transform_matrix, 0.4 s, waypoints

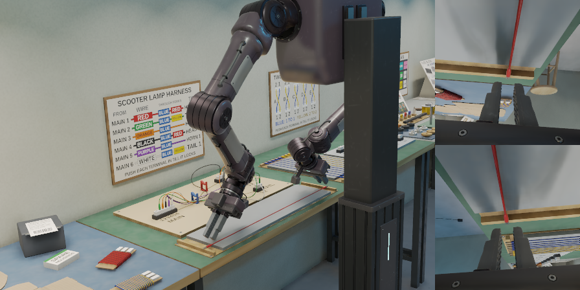R 256 -241 829, 9 -70 -71, 99 12 1, 15. L 181 357 828, -9 70 -71, -99 -13 0, 15. Base. Camera -939 1242 1442, 75 -62 -24, -65 -76 -5
right matrix: -0.084 0.992 0.092 0.256 0.702 0.125 -0.701 -0.241 -0.707 0.006 -0.707 0.829; gripper: 0.015
left matrix: 0.088 -0.992 -0.090 0.181 -0.701 -0.126 0.702 0.357 -0.707 0.001 -0.707 0.828; gripper: 0.015
base: 0.000 0.000 0.000

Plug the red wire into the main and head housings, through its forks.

right matrix: -0.084 0.992 0.092 0.256 0.703 0.124 -0.700 -0.241 -0.706 0.006 -0.708 0.805
left matrix: 0.088 -0.992 -0.090 0.180 -0.702 -0.126 0.701 0.356 -0.707 0.001 -0.707 0.805
